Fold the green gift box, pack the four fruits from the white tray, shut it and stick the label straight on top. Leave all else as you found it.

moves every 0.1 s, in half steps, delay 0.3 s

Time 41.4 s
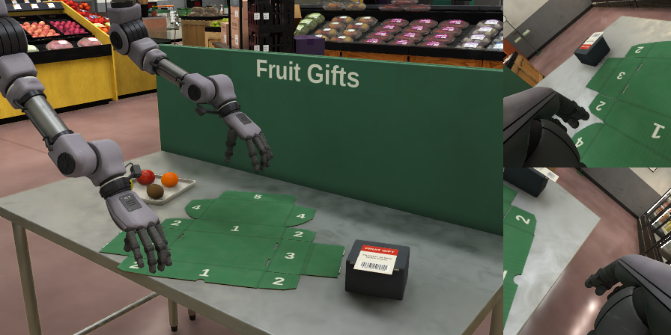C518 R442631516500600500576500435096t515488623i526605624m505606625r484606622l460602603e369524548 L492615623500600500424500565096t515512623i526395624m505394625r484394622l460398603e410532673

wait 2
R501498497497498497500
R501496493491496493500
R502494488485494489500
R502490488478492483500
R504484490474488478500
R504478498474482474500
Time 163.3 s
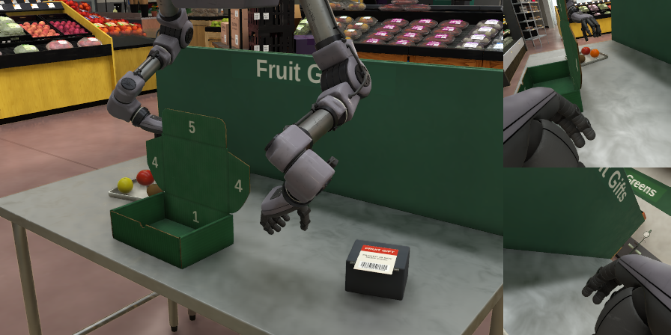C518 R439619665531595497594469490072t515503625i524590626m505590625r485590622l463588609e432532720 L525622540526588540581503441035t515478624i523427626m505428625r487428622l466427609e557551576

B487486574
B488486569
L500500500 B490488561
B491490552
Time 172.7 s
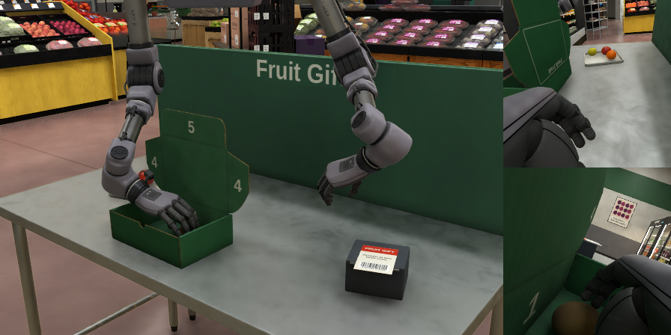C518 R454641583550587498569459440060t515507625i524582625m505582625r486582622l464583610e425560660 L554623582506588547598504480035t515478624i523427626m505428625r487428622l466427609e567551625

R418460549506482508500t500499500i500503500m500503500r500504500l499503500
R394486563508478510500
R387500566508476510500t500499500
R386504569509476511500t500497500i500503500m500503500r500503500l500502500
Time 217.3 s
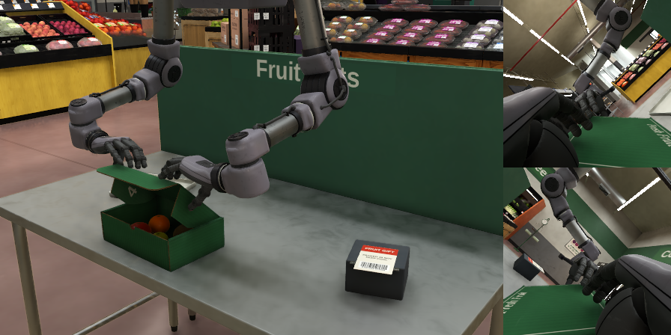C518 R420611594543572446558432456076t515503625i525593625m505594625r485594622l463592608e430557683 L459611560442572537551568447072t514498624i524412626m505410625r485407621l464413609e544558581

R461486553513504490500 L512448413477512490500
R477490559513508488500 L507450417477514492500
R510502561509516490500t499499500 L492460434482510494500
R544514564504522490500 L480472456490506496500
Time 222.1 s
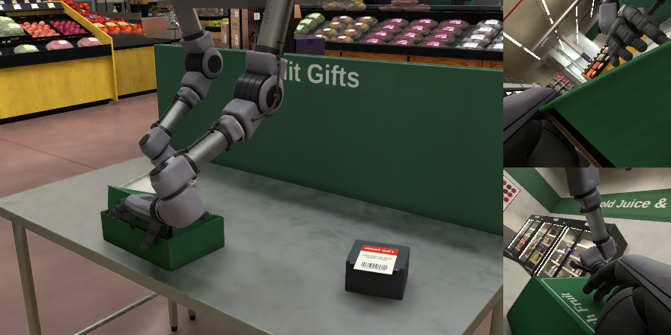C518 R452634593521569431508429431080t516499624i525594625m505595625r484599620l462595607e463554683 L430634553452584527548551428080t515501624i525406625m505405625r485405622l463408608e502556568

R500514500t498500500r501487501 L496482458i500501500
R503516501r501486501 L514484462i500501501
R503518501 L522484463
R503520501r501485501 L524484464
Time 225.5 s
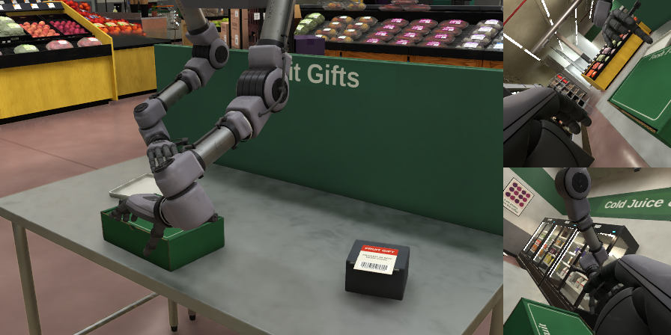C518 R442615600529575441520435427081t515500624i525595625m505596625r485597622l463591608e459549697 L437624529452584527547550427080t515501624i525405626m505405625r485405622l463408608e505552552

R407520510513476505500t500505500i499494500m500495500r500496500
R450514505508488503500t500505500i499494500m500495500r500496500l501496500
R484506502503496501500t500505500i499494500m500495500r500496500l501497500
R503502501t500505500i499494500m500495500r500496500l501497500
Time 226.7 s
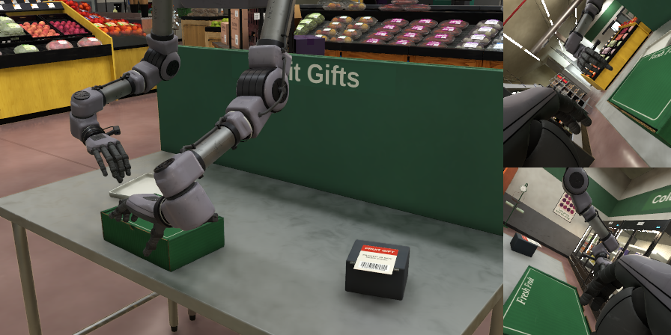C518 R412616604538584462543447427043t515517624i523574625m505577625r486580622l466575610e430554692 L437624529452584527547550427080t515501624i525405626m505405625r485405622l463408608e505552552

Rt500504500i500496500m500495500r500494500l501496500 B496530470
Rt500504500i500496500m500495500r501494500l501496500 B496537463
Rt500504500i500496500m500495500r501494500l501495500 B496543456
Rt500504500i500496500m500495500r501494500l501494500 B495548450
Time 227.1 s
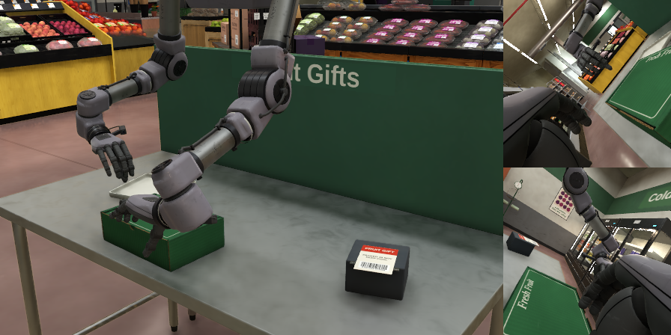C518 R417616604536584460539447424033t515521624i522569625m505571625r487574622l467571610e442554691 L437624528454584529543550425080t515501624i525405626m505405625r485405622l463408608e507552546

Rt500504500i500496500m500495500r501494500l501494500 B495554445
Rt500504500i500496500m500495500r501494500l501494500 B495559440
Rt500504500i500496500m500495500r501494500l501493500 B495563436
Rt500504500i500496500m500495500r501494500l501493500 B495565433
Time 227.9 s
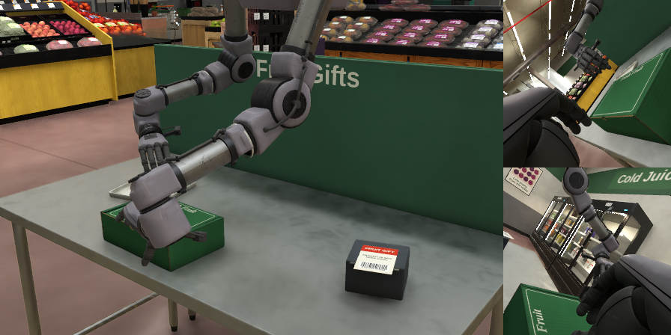C518 R447616597520584450512447416013t515531624i522559625m505558625r488558622l470556610e501554669 L441625518466584543515550415080t515501624i525405626m505405625r485405622l463408608e513552510

Rt500505500i500495500m500496500 B495572426
Rt500505500r500499500 B495570428
Rt500505500 B495568430
Rt500504499i500497499m500499499 B495565434
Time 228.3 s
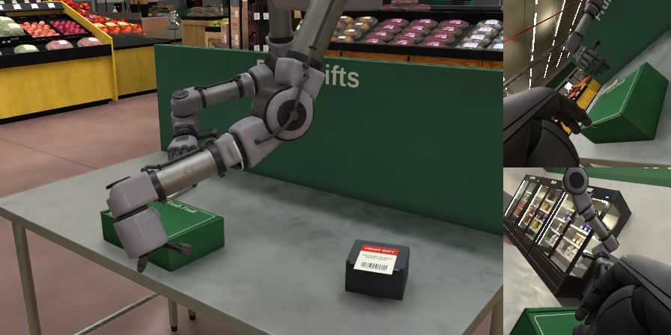C518 R465616587509584447493447415000t515537624i521553626m505552626r489551622l471553609e533554645 L442625511476584549497550414080t515501624i525405626m505405625r485405622l463408608e510552488

Rt501508497i500495498m500498499 B495562437
Rt500504499i500497499m500499500 B495557441
Rt501504499i500497499m500499500 B495552445
B495548450
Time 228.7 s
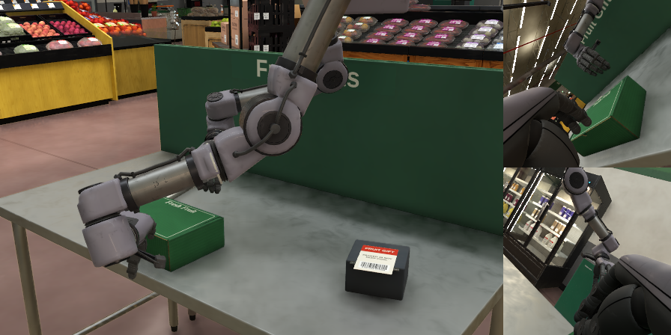C518 R479616574497584446476447419000t515541625i521551626m505550625r489551622l471552609e558554617 L441625504487584553479550416080t515501624i525405626m505405625r485405622l463408608e503552468

Rt501503499 B496543457
B496536463
B497529470
B497522477
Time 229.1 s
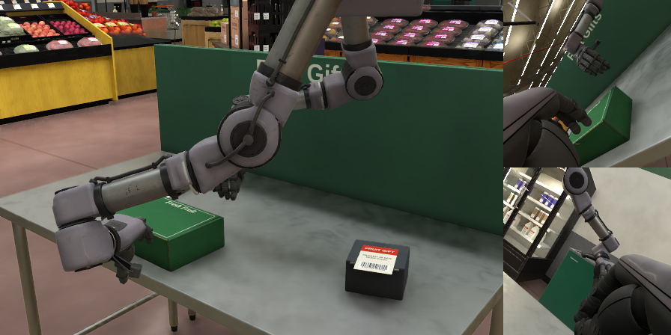C518 R488616562489584447463447424000t515541625i521551626m505550626r489551622l471552609e572554594 L439625500496584555466550421080t515501624i525405626m505405625r485405622l463408608e496552454

B498514486
B499507493
hold
hold
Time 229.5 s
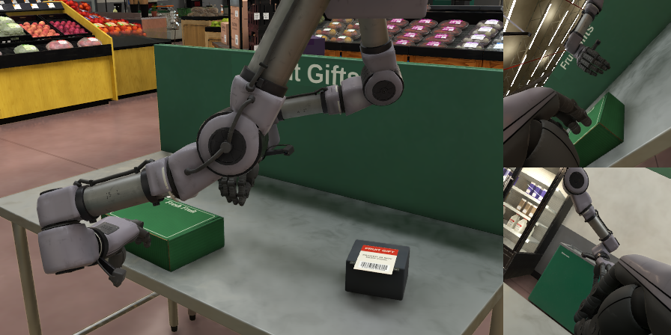C518 R492616555484584448457447427000t515541625i521551626m505550626r489551622l471552609e578554582 L438624497500584555459550424080t515501624i525405626m505405625r485405622l463408608e491552448

hold
hold
hold
hold
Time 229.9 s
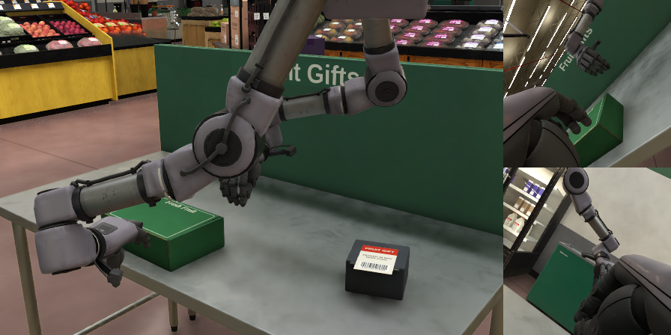C518 R492616555484584448456447427000t515541625i521551626m505550626r489551622l471552609e578554581 L438624497500584555458550424080t515501624i525405626m505405625r485405622l463408608e491552448

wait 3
L534496493499500498500t500498500m500501500r500501500l500502501
L572492486500500496500t500495500i500503500m500505500r500504500l501505501
L604492479500500494500t500492500i499507500m500508500r501508500l502508501
L615488474501500493500t500490500i499509500m500510500r501510500l502509500
L619488475501500491500t500489500i499510500m500511500r501511500l502509500
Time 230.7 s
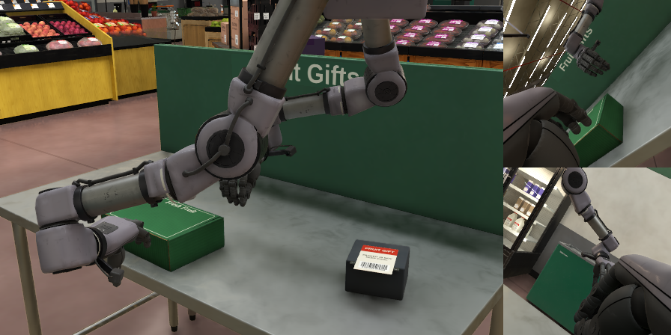C518 R492616555484584448456447427000t515541625i521551626m505550626r489551622l471552609e578554581 L442624496501584555459550424079t515500624i525405626m505406625r485406622l463410609e500556445

L623488473501500491500t500489500i499510500m500511500r501510500l502509500
L620488477501500493500t500489500i499510500m500511500r501510500l501505500
L623488473501502491500t500490500i499511500m500505500r500505500l501505500
L621488474501502491500t500498500i499506500m500505500r500505500l501504500
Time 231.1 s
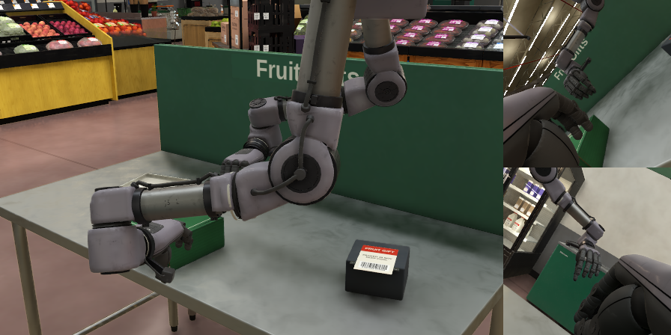C518 R492616555484584448456447427000t515541625i521551626m505550626r489551622l471552609e578554581 L467621491505584554462552424055t515488624i524417626m505419625r486418622l465422609e527560436

L619488475501500491500t500498500i500505499m500504500r500505500
L619486475501500491500i500503499m500501500
L622486476501500491500t501492499i500505499m500501500r500502500
L617488475501500493500t500498500i500500501m500501500
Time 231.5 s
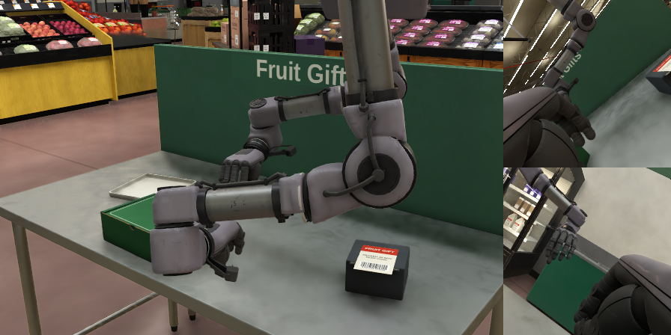C518 R492616555484584448456447427000t515541625i521551626m505550625r489551622l471552609e578554581 L494619485510584554464554424036t515479624i523428626m505428625r487427622l467428609e550555427

L617488475501500493500t500497499i500501500
L619488475499502492500t499502500i500498500
L617488475499502492500i500499500
L604490479500500494500
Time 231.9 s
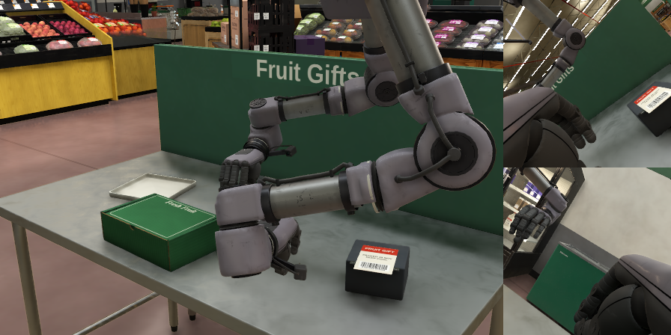C518 R492616555484584448456447427000t515541625i521551626m505550626r489551622l471552609e578554581 L520616480515583554468556424029t516475624i522431625m505430625r487430622l467429609e569545420

L583492481500500494500
L546494490
hold
L500500500
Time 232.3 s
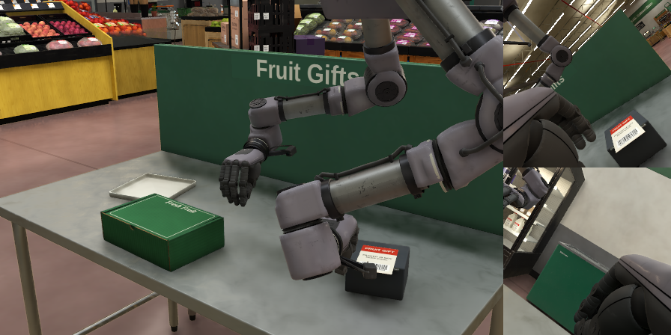C518 R492616555484584448456447427000t515541625i521551626m505550626r489551622l471552609e578554581 L544613474519582553471557423031t515476624i523430625m505430625r487430622l467429609e583533416

hold
hold
hold
hold
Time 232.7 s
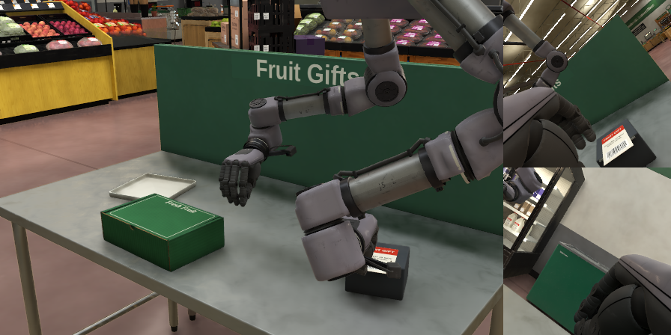C518 R492616555484584448456447427000t515541625i521551626m505550626r489551622l471552609e578554581 L548613474520582553471557423031t515476624i523430625m505430625r487430622l467429609e584532415

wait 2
L508524518513500495500
L514548540524500490500
L517560556532500489500
L520564559534500488500
L521564556533500486500
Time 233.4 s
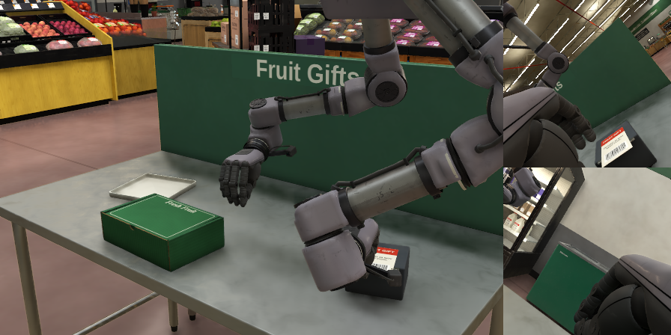C518 R492616555484584448456447427000t515541625i521551626m505550626r489551622l471552609e578554581 L549618478523576560473565429031t515476624i523430625m505430625r487430622l467429609e581537421

L520560554530502488500i500502500m500501500r500502500l500501500
L516544550522502491500t500499500l500502500
L516528543513500495500t501494499i500504499m500502499r500503500l501503500
L516514534506500498500t500499500i500502500m500502500
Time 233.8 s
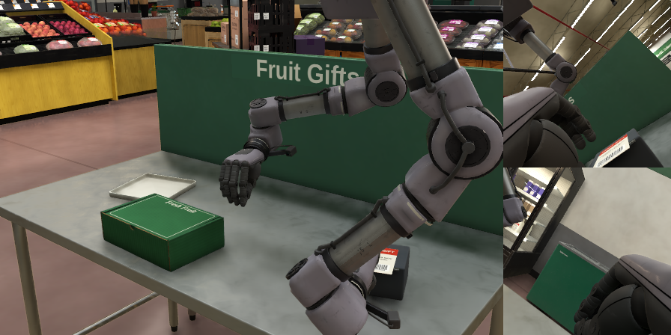C518 R492616555484584449456447427000t515541625i521551626m505550625r489551622l471552609e578554581 L554630491529556578480583447030t515476624i522430625m505430625r487430622l467429609e565552436

L516508533m500500501r500503500l501503500
L511504532t500497500i500502500m500501500
L511502528t500500501i500502500m500502500
L507500517t500501500i500501500m500501500
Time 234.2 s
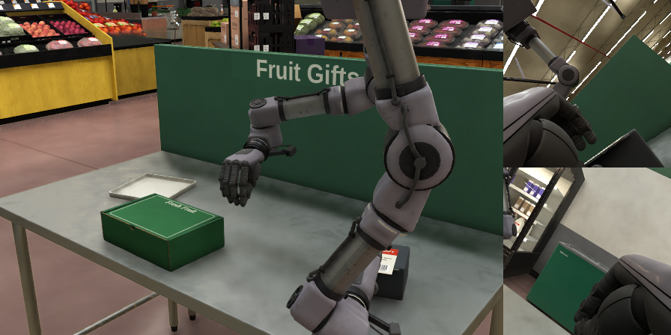C518 R492616555484584449456447427000t515541625i521551626m505550625r489551622l471552609e578554581 L557634500530550581482587454026t515474624i522433625m505432625r487434622l468433609e557556444

Lt500495499i500503499m500502499
Lt500498500i500501500m500502500
Lt500496500i500502500m500501500r500503500l501504500
Lt500502501i500499501r500501500l500501500
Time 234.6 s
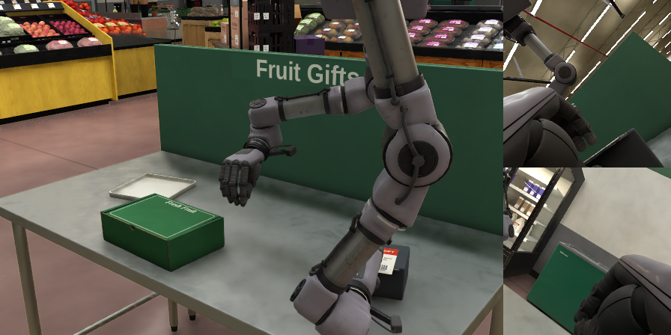C518 R492616555484584448456447427000t515541625i521551626m505550625r489551622l471552609e578554581 L559634504530550581482587453023t515472624i522436625m505434625r488435622l468434609e558555447

Lt500498500i500502500m500503500r500504500l501503500
Lt500496500i500505500m500504500r500505500l501505500
Lm500505500r500505500
Lt500496500i500505500m500505500r500505500l501505500
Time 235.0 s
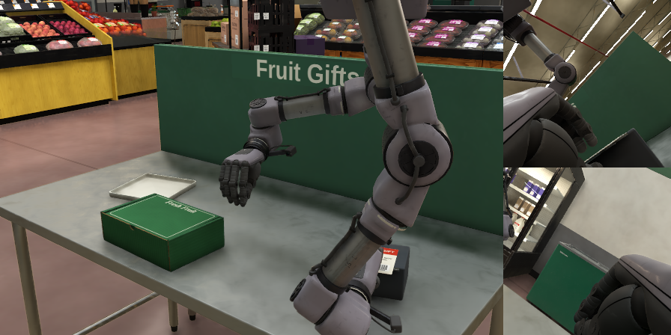C518 R492616555484584448456447427000t515541625i521551626m505550625r489551622l471552609e578554581 L559634504530550581482587453019t515470624i522437625m505435625r488437622l468436609e558555447

Lt500497500i500505500m500505500r500505500l501505500
Lt500497500i500505500m500505500r500505500l501505500
Lt500496500i499505500m500505500r500505500l501505500
Lt500496500i500505500m500505500
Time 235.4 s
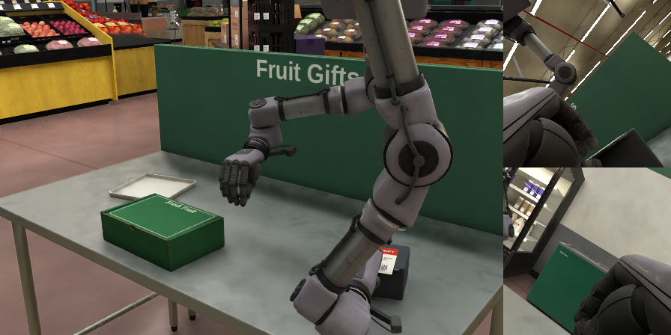C518 R492616555484584448456447427000t515541625i521551626m505550625r489551622l471552609e578554581 L559634504530550581482587453007t515465624i521443625m505442625r488444622l470443609e558555447

Lt500498500i500501500m500505500
Lt500495498i500504498m500500499r500504500l501503500
Lt501489496i500506497m500501498
Lt502486495i499508497m500502498r500503499
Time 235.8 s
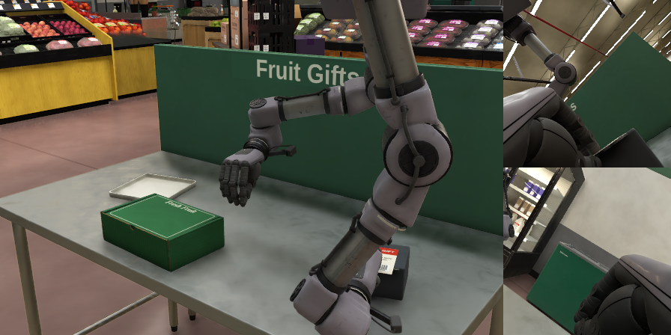C518 R492616555484584448456447427000t515541625i521551626m505550625r489551622l471552609e578554581 L559634503530550581482587453002t515464625i521447626m505447626r489448622l471448610e558555447

L500502500r500504498
Li499508497m500503499
Ll500501500
hold
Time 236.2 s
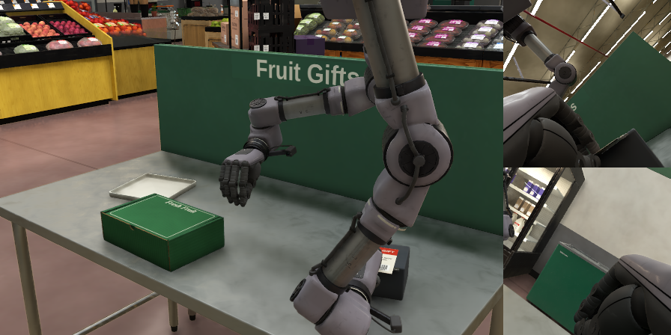C518 R492616555484584448456447427000t515541625i521551626m505550625r489551622l471552609e578554581 L559634503530550581482587453000t515461624i521447626m505446625r489449622l471450610e558555447

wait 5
L499486498
L498470494
L496462491
L494458485t501490497i499508497m500503499
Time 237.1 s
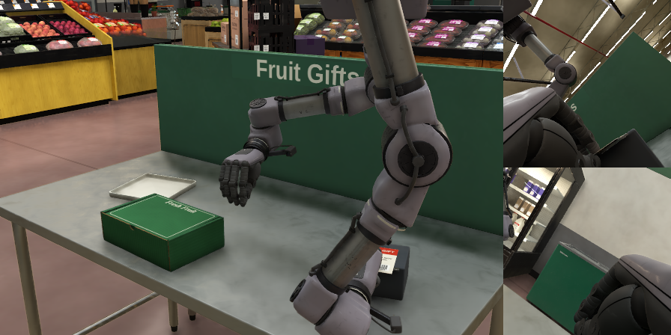C518 R492616555484584448456447427000t515541625i521551626m505550625r489551622l471552609e578554581 L559633504530550581482587454000t515460623i521448625m505447625r489449622l472451610e560555446

L496450484i499509497
L494442481t501492497m500504498
L491438473502500499500
L488434470
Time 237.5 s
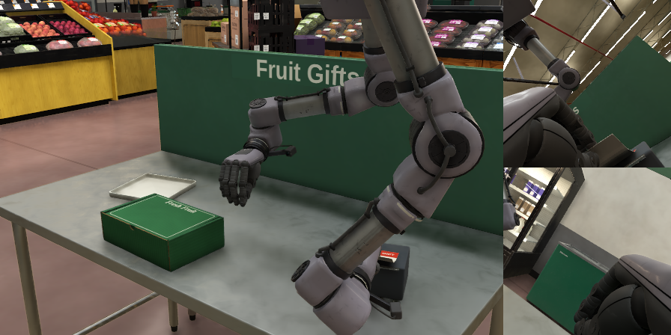C518 R492616555484584448456447427000t515541625i521551626m505550625r489551622l471552609e578554581 L558624501531551581482586453000t515458623i521448626m505447625r489453621l472451610e570550442

L490438471
L492444475
L494468485
L496488495
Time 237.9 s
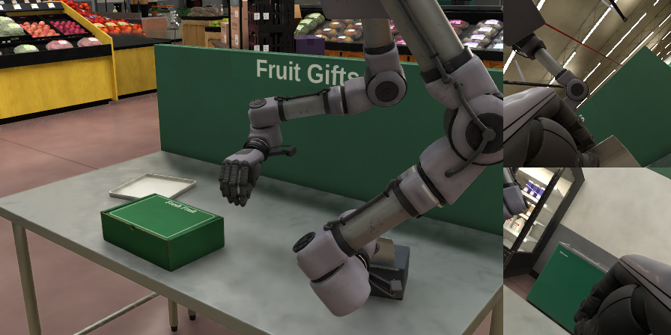C518 R492616555484584448456447427000t515541625i521551626m505550625r489551622l471552609e578554581 L556610495531550581482586453000t515459623i521449625m505447625r489453621l472451610e579543434

hold
hold
hold
hold
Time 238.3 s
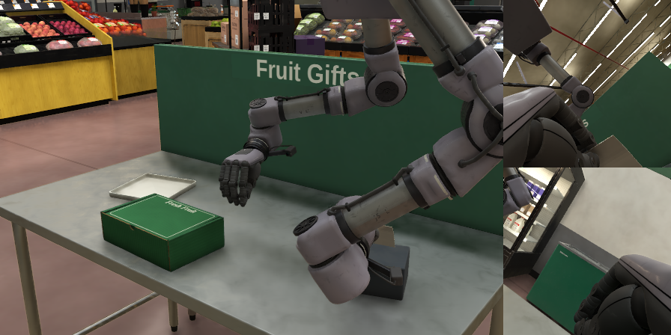C518 R492616555484584448456447427000t515541625i521551626m505550625r489551622l471552609e578554581 L555605493531550581482587453000t515459623i521449625m505447625r489453621l472451610e581541431

hold
hold
hold
hold
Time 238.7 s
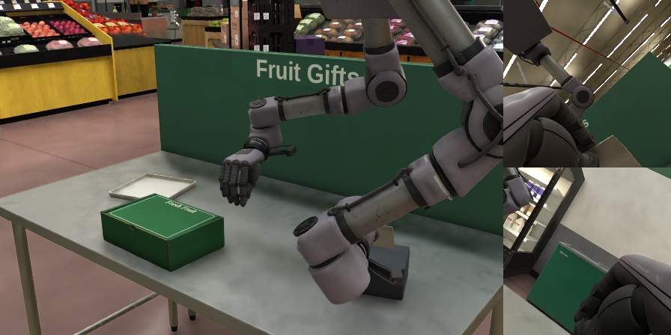C518 R492616555484584448456447427000t515541625i521551626m505550625r489551622l471552609e578554581 L555605493531550581482587453000t515459623i521449625m505447625r489453621l472451610e581541431

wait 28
L467502516500498500500
L432502534500494500500
R499500503 L403500548500490500500
L393500555500490500500
L389500556500490500500
L387500557500488500500
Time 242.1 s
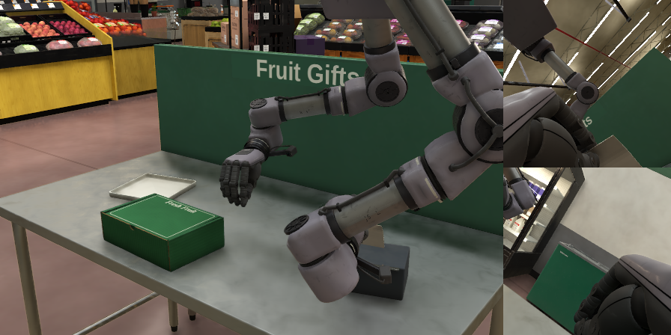C518 R492616555484584448456447427000t515541625i521551626m505550625r489551622l471552609e578554581 L545606498528550582484587453000t515459623i521449625m505447625r489453621l472451610e575546435

R501500502 L387500557500488500500
L387500557498488501500
L387500557498490501500t501492498i499509496m500504498
L392502553500490500500
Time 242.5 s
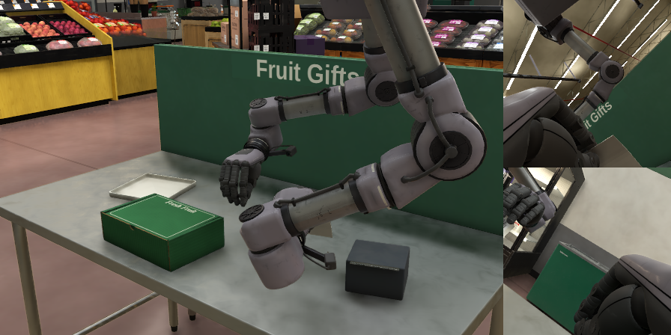C518 R493616555484584449456447427000t515541625i521551626m505550625r489551622l471552609e578553581 L521606510522549584488587452000t515459623i521449625m505447625r489453621l472451610e561554444

R500500500 L401500549501490502500
L423500538498492501500
R503500501 L455500523498494501500
hold
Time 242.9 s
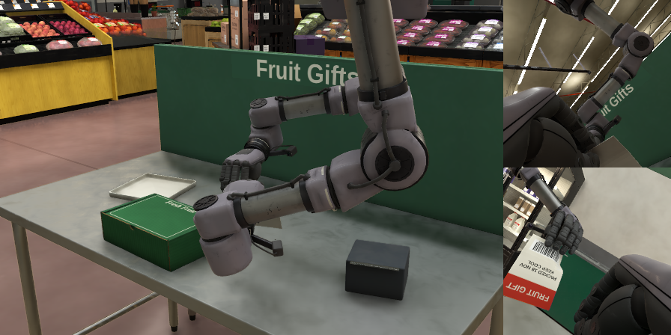C518 R492616555484584449456447427000t515541625i521551626m505550625r489551622l471552609e578553582 L496606523516549585491587451000t515459624i521449625m505447625r489453621l472451610e545559453

hold
hold
L500500500
B502500498
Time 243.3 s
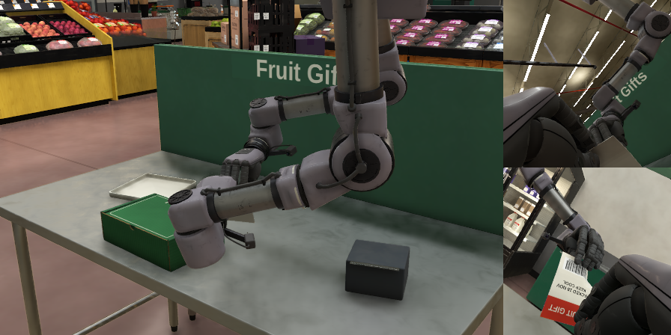C518 R493616555484584448456447427000t515541625i521551626m505550625r489551622l471552609e578553582 L488606527513550586492587450000t515459624i521449625m505447625r489453621l472451610e541560455

B508502491
B518506480
B530509468
B540512456
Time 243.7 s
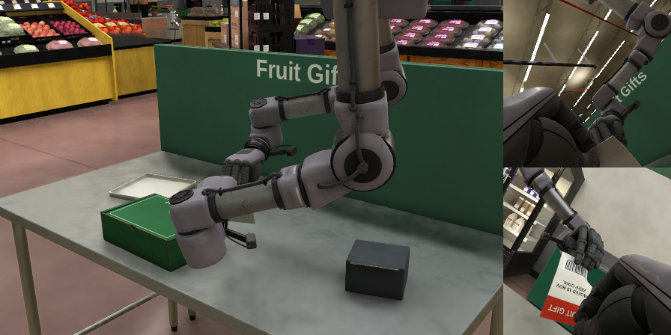C518 R493616556484584449456447427000t515541625i521551626m505550625r489551622l471552609e578553582 L488606527513550585492586450000t515459624i521449625m505447625r489453621l472451610e539560455

B548514447
B555515440
B559515435
B563516432
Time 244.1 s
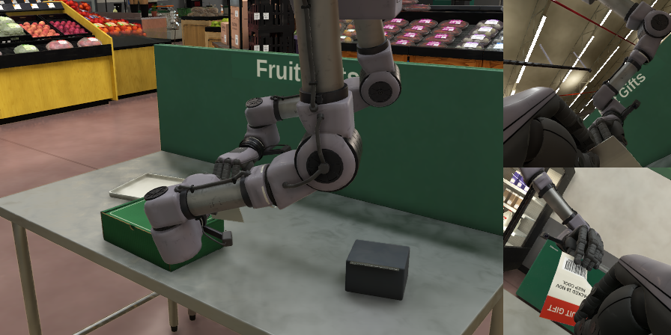C518 R484616561478584451448447433000t515541625i521551626m505550625r489551622l471552609e571553577 L476606533522550584487587452000t515459624i521449625m505447625r489453621l472451610e516560456

B563517431
B563517431
B560515434
B554514440
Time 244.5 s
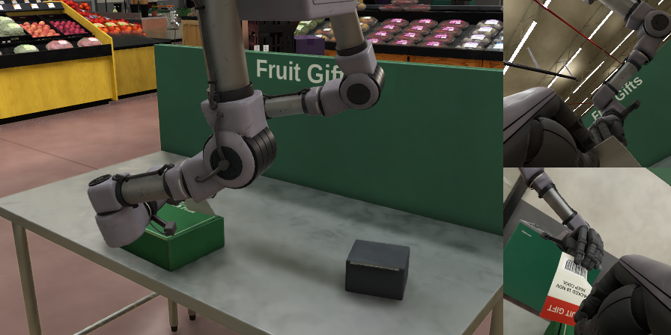C518 R470616573469584456436447444000t515541625i521551626m505550625r489551622l471552609e558553571 L457606547538550578478587455000t515459624i521449625m505447625r489453621l472451610e480560464

B547513448
B538511458
B529508468
B518505479
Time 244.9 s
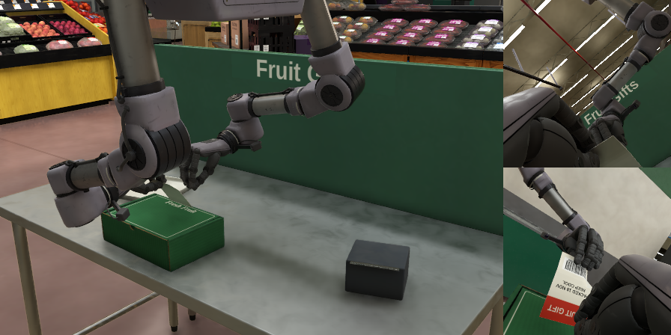C518 R459616587461584463426447458000t515541625i521551626m505550625r489551622l471552609e546553569 L441606564552550569469587460000t515459624i521449625m505447625r489453621l472451610e450560477

B507503492
hold
hold
hold
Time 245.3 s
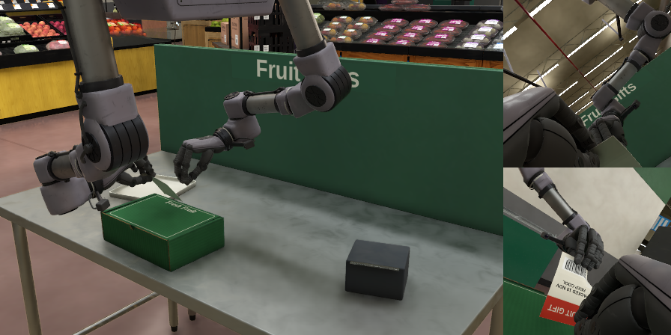C518 R455616594458584466423447464000t515541625i521551626m505550625r489551622l471552609e541553568 L436606573558550564466587463000t515459624i521449625m505447625r489453621l472451610e439560483

hold
hold
hold
hold
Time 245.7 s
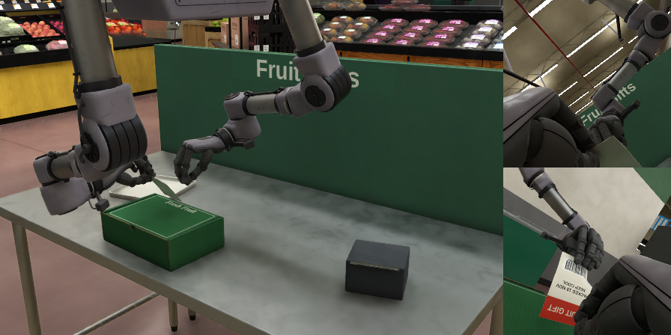C518 R456616594458584466423447464000t515541625i521551626m505550625r489551622l471552609e541553568 L436606572558550564466587463000t515459624i521449625m505447625r489453621l472451610e440560483

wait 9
Lt502492497i499508497
hold
hold
hold
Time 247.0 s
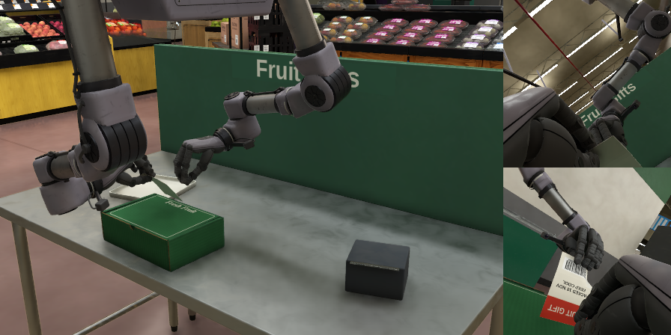C518 R456616594458584466423447464000t515541625i521551626m505550625r489551622l471552609e541553568 L436606572558550564466587463000t515459624i521449625m505447625r489453621l472451610e440560483

hold
hold
hold
hold
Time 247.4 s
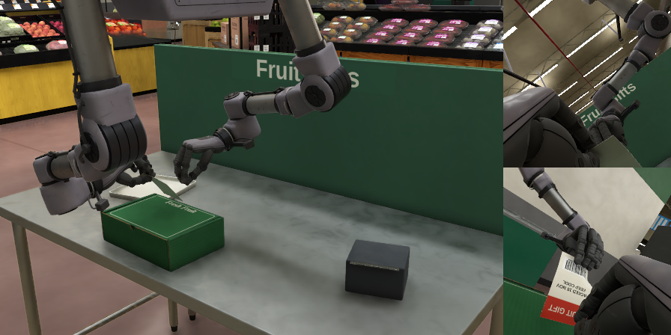C518 R456616594458584466423447464000t515541625i521551626m505550625r489551622l471552609e541553568 L436606572558550564466587463000t515459624i521449625m505447625r489453621l472451610e440560483

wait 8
R498504501 L501524502
R497508499501498502500 L501548502
R496508500 L499550503
R495506498 L497540499
R491512489 L495536493
R483520481 L491530489
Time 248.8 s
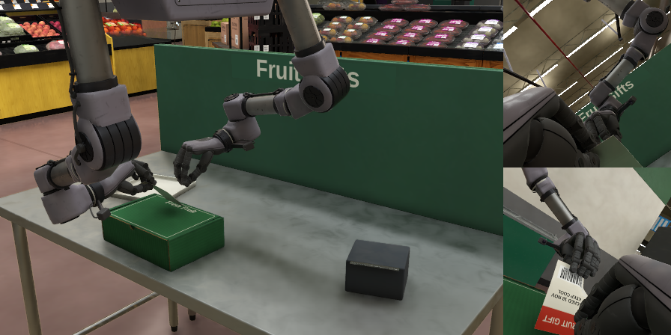C518 R455617593458584466424447463000t515541625i521551626m505550625r489551622l471552609e540554568 L436614573558550564466587463000t515459624i521449625m505447625r489453621l472451610e435560487

R479524476 L488528486
R479526476 L486528486
R483526479 L489528489
R482528482 L492528492
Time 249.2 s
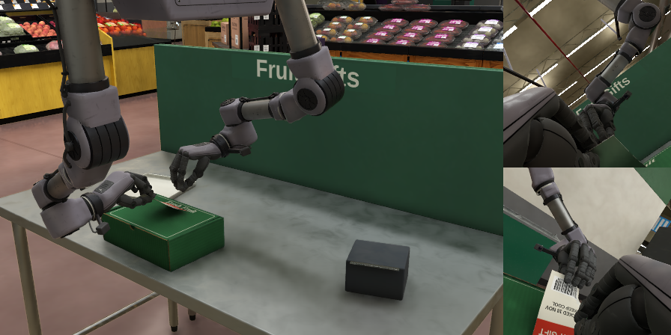C518 R452621590458584466424447463000t515541625i521551626m505550625r489551622l471552609e535556565 L434621571558550564466587463000t515459624i521449625m505447625r489453621l472451610e429561489

R485528485 L495522493
R488528487 L496516495
R495528493 L497510497
R497524499
